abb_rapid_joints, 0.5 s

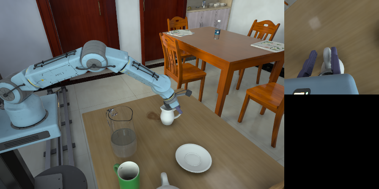R joints 29 65 21 68 -58 25 -147, 773 -239 81, 50 -19 -84, -35 -94 0, 40. Torso joints 518. Base. Camera 313 -876 657, 31 79 -52, 92 -39 -4
MoveAbsJ [28.7,64.9,21.4,68.3,-57.8,25.3,-146.9], vmax, fine, tool0;
g_MoveTo 40.0;
Set_torso [517.8];
Set_base [0.0,0.0,0.0];

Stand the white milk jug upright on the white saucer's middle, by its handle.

MoveAbsJ [28.0,64.9,21.0,68.2,-57.8,25.2,-146.2], vmax, fine, tool0;
g_MoveTo 0.0;
